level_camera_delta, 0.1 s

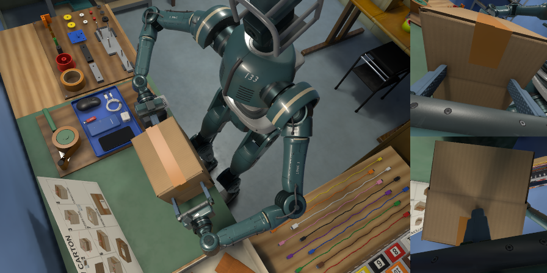R -73 1099 635, 43 30 -85, 89 0 45, 0. L 55 1093 368, -34 26 90, 84 -35 42, 110. Base. Camera 1268, 9 87 49, 99 -11 0

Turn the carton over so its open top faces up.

R498487493500499500500 L493489504511499485499 B500500500
